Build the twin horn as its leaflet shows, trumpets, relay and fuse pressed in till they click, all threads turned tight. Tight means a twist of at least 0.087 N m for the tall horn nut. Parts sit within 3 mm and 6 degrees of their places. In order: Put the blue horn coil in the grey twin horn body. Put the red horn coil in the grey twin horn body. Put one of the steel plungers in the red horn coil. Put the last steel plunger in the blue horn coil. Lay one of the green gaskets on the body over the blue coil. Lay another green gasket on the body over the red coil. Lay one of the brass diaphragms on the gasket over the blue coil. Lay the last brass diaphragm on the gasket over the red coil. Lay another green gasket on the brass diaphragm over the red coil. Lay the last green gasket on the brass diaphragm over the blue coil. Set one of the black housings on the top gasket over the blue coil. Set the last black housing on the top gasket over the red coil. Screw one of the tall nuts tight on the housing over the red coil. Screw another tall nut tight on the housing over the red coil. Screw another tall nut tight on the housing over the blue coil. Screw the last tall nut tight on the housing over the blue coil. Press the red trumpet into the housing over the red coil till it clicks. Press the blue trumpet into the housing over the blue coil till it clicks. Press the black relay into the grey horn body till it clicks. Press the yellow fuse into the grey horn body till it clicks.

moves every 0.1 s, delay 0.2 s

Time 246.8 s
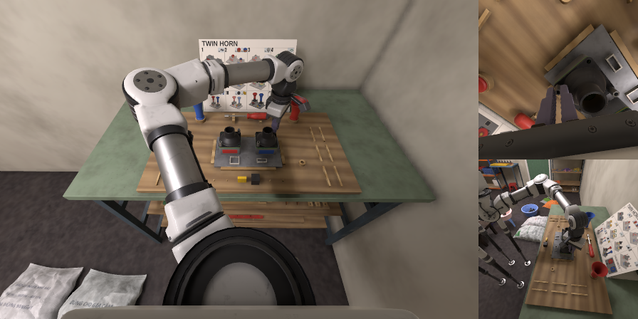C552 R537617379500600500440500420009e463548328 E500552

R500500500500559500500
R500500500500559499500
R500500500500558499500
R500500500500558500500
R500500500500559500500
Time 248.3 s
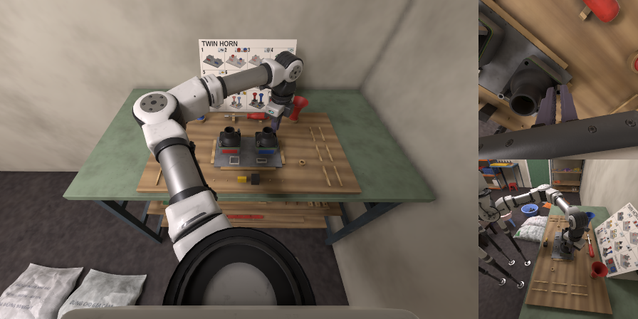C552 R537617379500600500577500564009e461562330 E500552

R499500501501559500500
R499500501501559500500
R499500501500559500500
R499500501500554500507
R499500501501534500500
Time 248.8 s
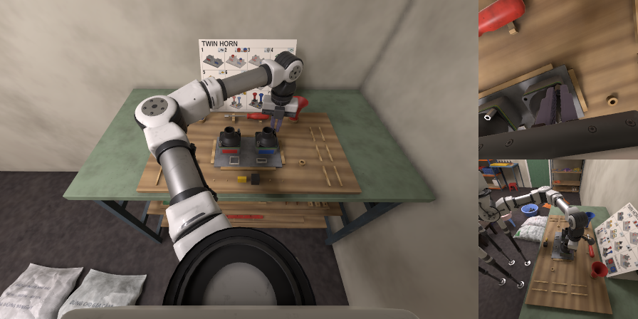C552 R537617379500600500596500471009e461564330 E500552

R500500501501513500500
hold
R500499500500496500500
R500498500500475500500
R500497500500453500500e500499500
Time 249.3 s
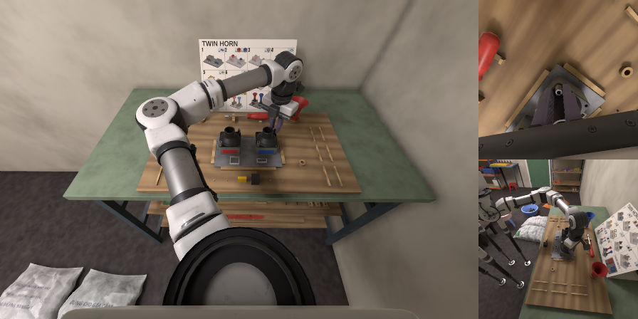C552 R537617379500600500577500436016e461565330 E500552

R500499500500443500500
R500500500499442500500
R500500500499441500500
R500500500500441500500
R500500499500441500500
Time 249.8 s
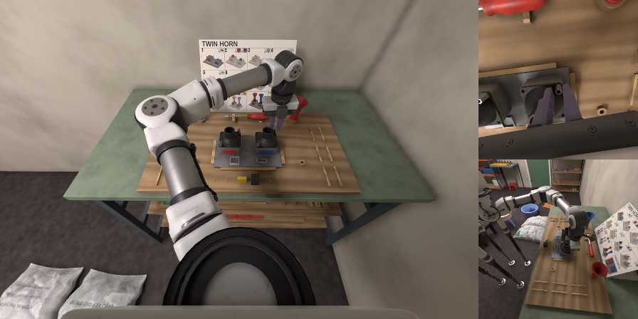C552 R537617379500600500596500529016e461563330 E500552

R500500499500441500500
R500500500500441500500
R500500500500442500500
R500500500500442500500
R500500500500441500500
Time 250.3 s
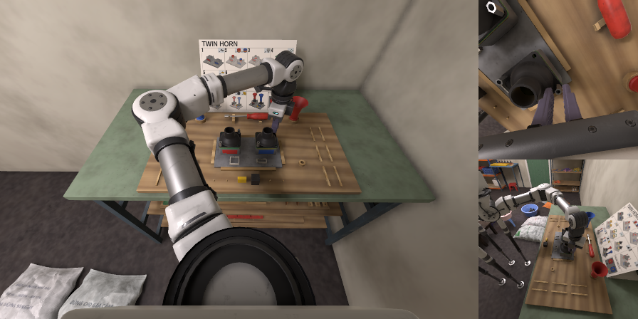C552 R537617379500600500519500598016e461560330 E500552

R500500500500441499500e501497500
R500500500500441499500
R500500500500441500500
R500499500500441500500
R501500500500441500500
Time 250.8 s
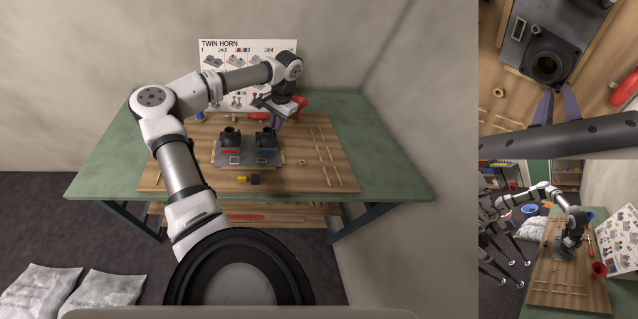C552 R537617379500600500428500570016e461557329 E500552

R500500500499441500500
R500500500500442500500
R500500500500442500500e501493499
R500500500500441500500
R500500500500441500500
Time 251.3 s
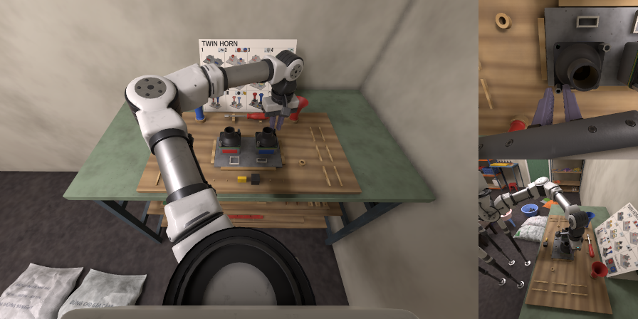C552 R537617379500600500409500459016e462552328 E500552

R500501500500441500500
R500501500499445500484
R500502500499466500500
R500502500500487500500
hold
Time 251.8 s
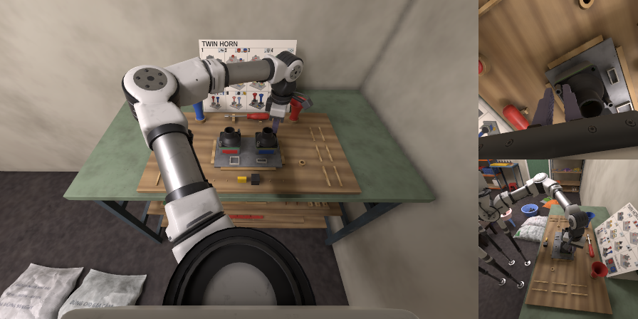C552 R536617379500600500478500403016e463547328 E500552

hold
hold
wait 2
R500500500500523500500
R500500500500545500500
R500500500500554500500
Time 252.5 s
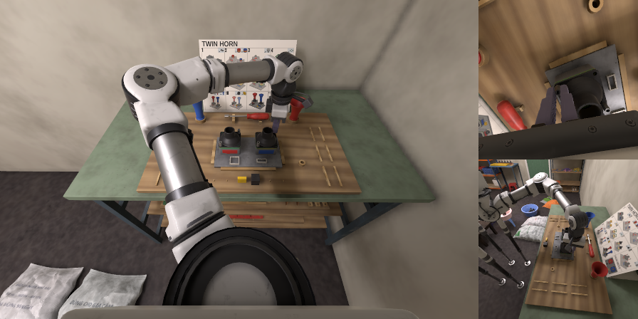C552 R536618379500600500470500405009e463547328 E500552

R500500500500554500500
R500500500500554500500
R500500500500555500500
R500500500500555499500
R500500500500554499500
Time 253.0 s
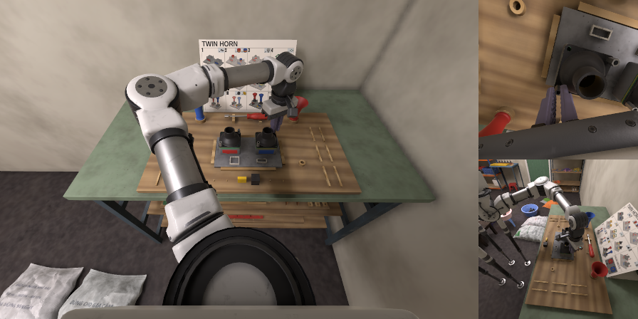C552 R537618379500600500406499465009e463552328 E500552

R500500500501554500500
R500499500501555500500
R500499500500555500500
R500499500500554500500
R500499500500554500500
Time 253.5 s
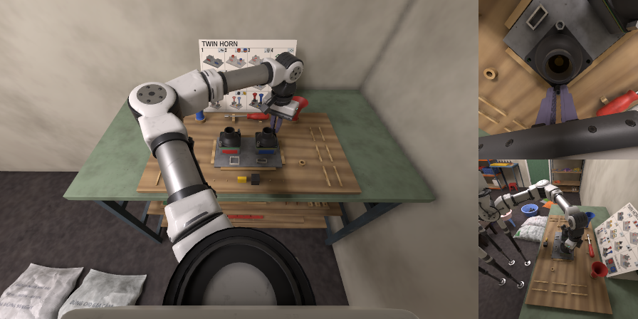C552 R537618379500600500427500569009e462557329 E500552

R500499500500555500500
R500499500500555500500
R500499500500554500500
R500499500500554500500
R500499501500555500500
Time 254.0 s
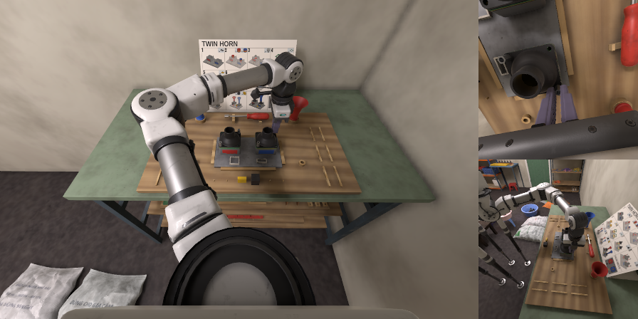C552 R537618379500600500509500600009e461560329 E500552

R500499501500555500500
R500499501500554500500
R500499501500554500500
R500499501501553500500
R500499501501542500500
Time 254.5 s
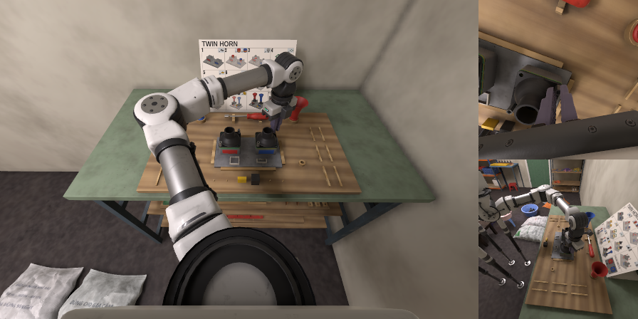C552 R537618379500600500589500545009e461562330 E500552

R500499501500529500500
R499499501500520500500
R500499500500514500500
R500499500501507500500
hold
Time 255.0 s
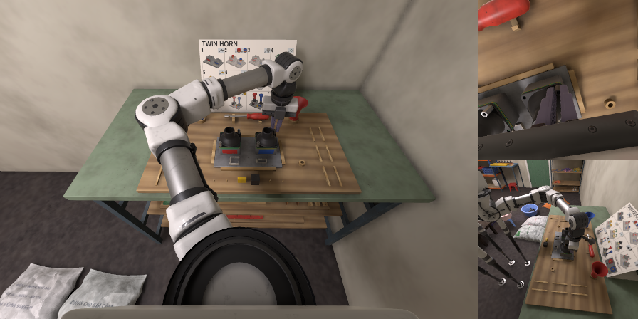C552 R537618379500600499599500484009e461564330 E500552

R499499500500501500500
hold
hold
R500499500500500500510
R500499500500500500507
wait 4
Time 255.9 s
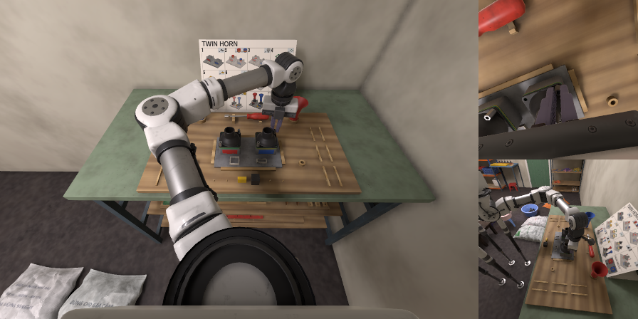C552 R537618379500600500598500482013e461564330 E500552

R500499500
R500493500
R501486502
R509480511500499500500
R519478522500497500540
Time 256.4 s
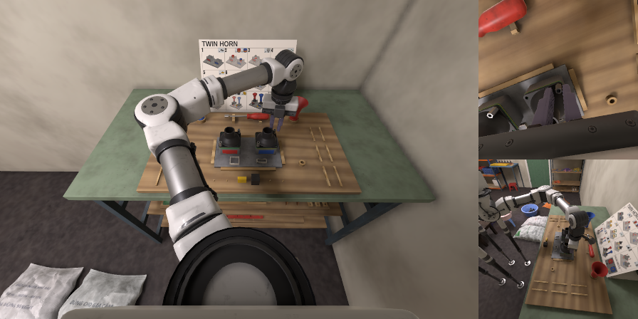C552 R537616379500600500598500482016e461563330 E500552

R527483532500496500540
R532490538500495499540
R534495541500494499540
R533497541500494500540
R532497539501495500540
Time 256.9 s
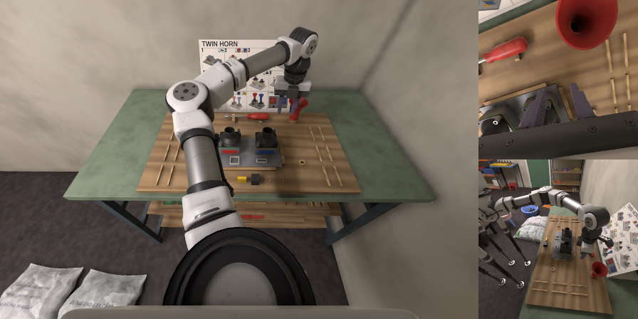C552 R551607396500600499600500490053e483559338 E500552

R530498536501495500528
R522501527501496500500
R514504518501497500500
R506504510
hold
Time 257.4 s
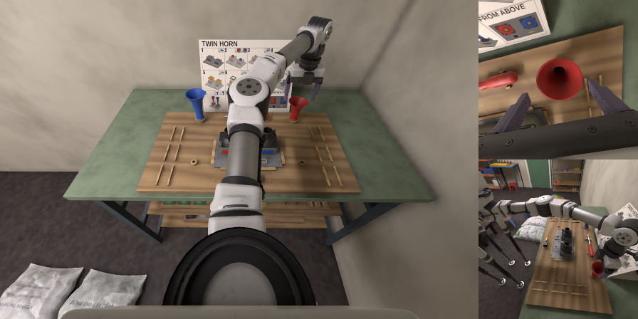C552 R563606412500600499600500498096e509559340 E500552

R500500501
hold
R500501500
R500506500
R499511500
R499513500
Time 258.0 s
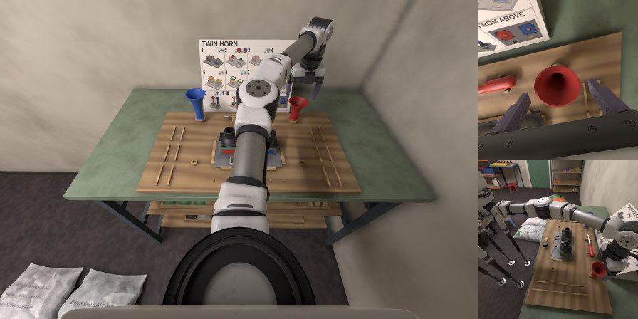C552 R564607413500600500600500498096e514559339 E500552

R499512500500500500464
R500508500
R500504500
hold
hold
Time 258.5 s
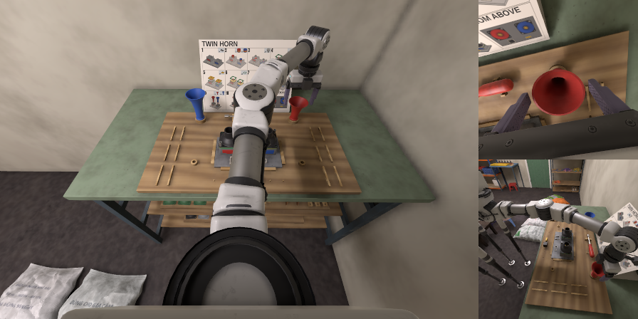C552 R564613413500600500600500498091e512562340 E500552

hold
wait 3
R500487500
R498473498
R486466491
R471469483
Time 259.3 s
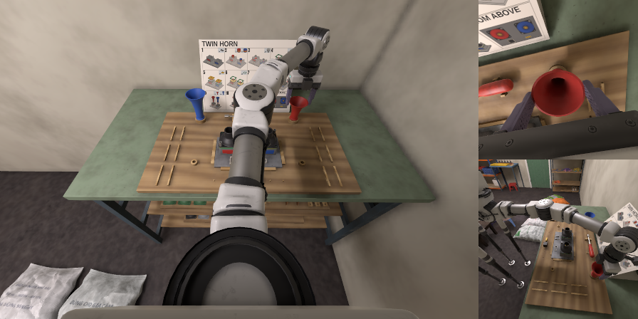C552 R564609413500600500600500498078e512560339 E500552

R460477477500500500500
R455484473
R453488472
R452488471e443498485
R452489471
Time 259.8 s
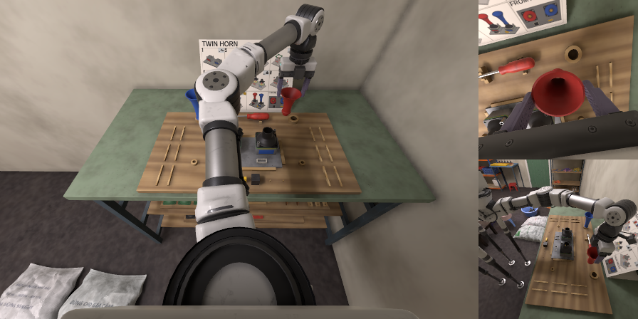C552 R546597403500600501600500498078e483553336 E500552

R453490472
R453489472
R453489472500500501500e455483469
R453489471e458480466
R454489471e461488466
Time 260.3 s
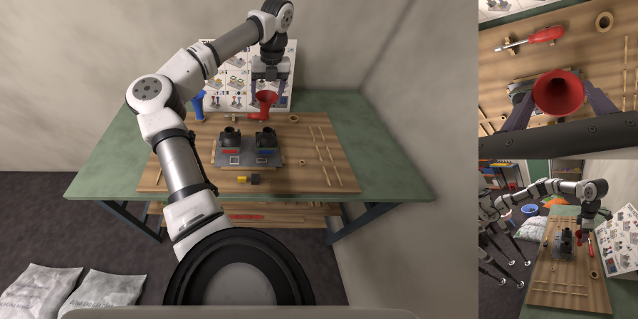C552 R521590388500600500600500499078e456549324 E500552

R455490473
R458491475
R468495480
R479499487
R490501495
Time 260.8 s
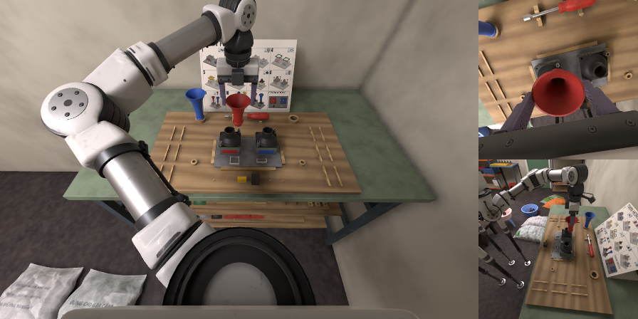C552 R498585374500600501600500499078e438547307 E500552

R496500499
R499500500
hold
hold
R501504501
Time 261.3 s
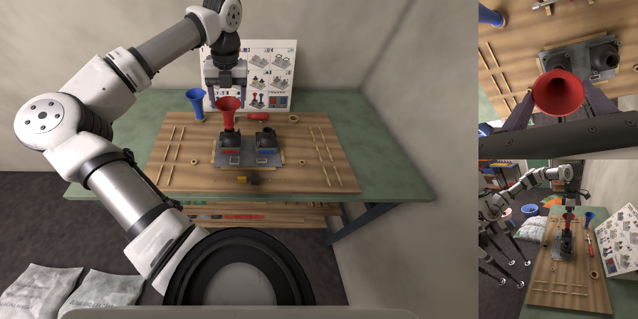C552 R494585371500600500600500499078e436547305 E500552

R501509501
R501512501
R500513500
R500513500
R500512500
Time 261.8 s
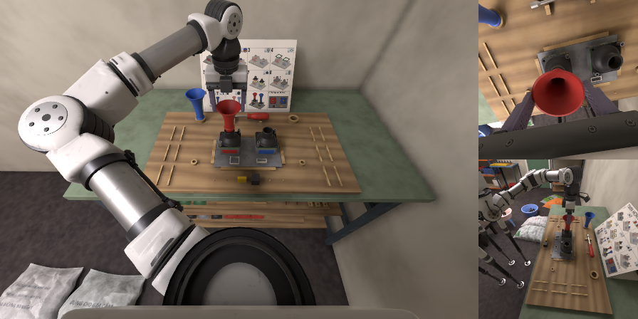C552 R495589372500600500600500499078e436548306 E500552

R500511500
R500514500
R500515501
R501513500
R501506500
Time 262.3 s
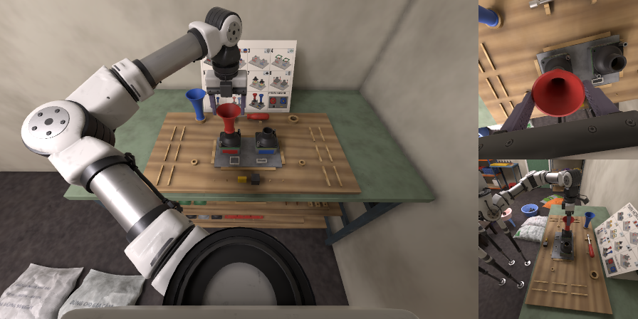C552 R495592372500600501600500499078e435551306 E500552

R501499500
R501498500
R501497500
hold
hold
R500500500500500500500
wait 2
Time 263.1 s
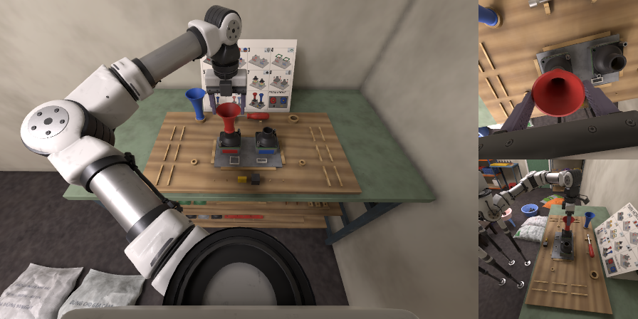C552 R494591372501600500600499499078e435550306 E500552

hold
R501500500500500500512
hold
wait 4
R499496500
R500485499500500501500
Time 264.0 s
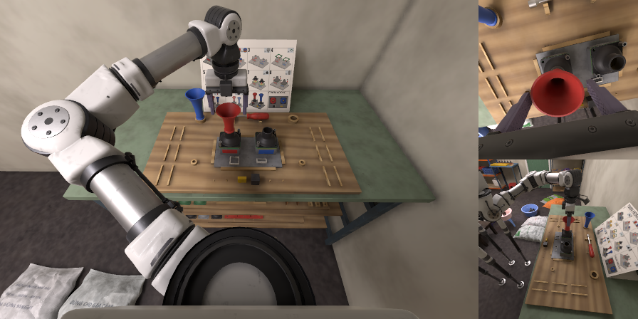C552 R495591372501600500600499499090e435550306 E500552

R496478504500499501500
R486481517500494500500
R476491530500489500506
R470504537500487500500
R468512539500487500500
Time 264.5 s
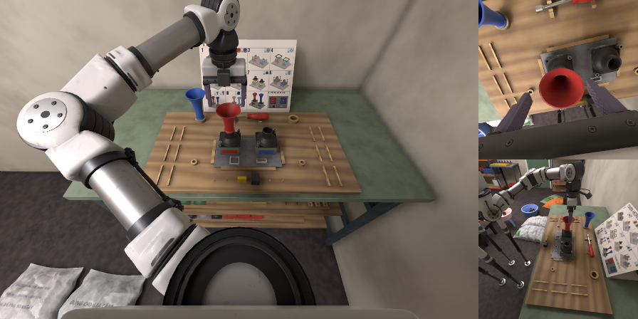C552 R492584375500600500600500502090e437547307 E500552

R467515540500486500500
R467515540500486500500
R468515540501486500500
R468516539501486500500
R469516538501487500500
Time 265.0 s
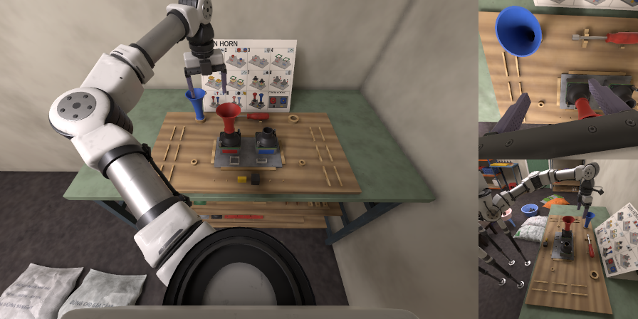C552 R475589395500600499596500527096e443550314 E500552

R473515533501489500500
R481513524501492501500
R489511514501495501500
R495506506
R498502502500499500500
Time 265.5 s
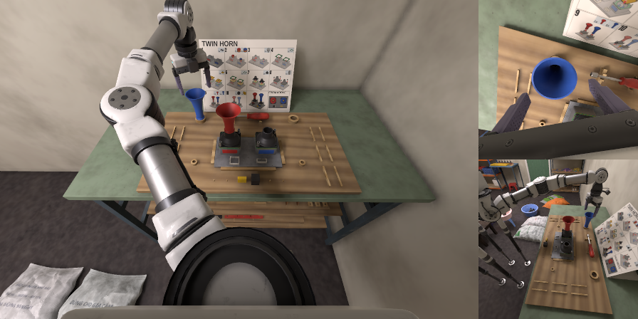C552 R460597412500600500588500547096e454554324 E500552

hold
hold
R500506500
R499511500
R499513500
